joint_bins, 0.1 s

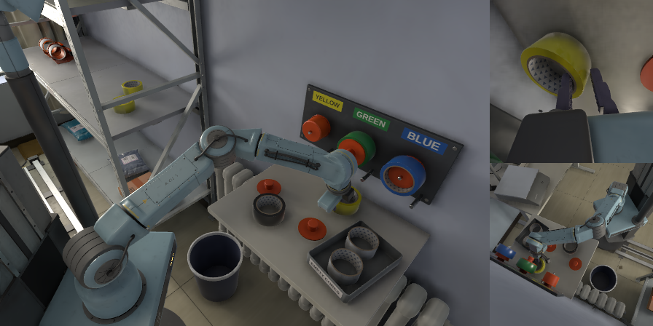R joints -49 68 -73 69 59 86 1, 714 260 44, 27 26 -92, -67 -64 -38, 26. Torso joints 434. Base. Camera 419 -417 746, -1 77 -63, 100 2 1

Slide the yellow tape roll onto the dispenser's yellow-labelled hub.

128 128 128 128 128 128 128 3 128 128 128 128
